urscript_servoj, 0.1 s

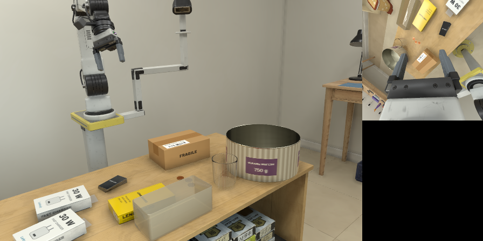R joints 12 -17 116 1 53 -138, 468 -73 1276, 45 -8 -89, -73 -60 -31, 68. Camera 1292 -418 1339, -78 56 -28, 60 80 -5
servoj([0.2049, -0.2927, 2.0265, 0.0121, 0.9327, -2.4102])
rq_move(0)

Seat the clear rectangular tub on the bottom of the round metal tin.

servoj([0.1496, -0.2172, 2.0203, -0.1010, 0.8741, -2.2618])
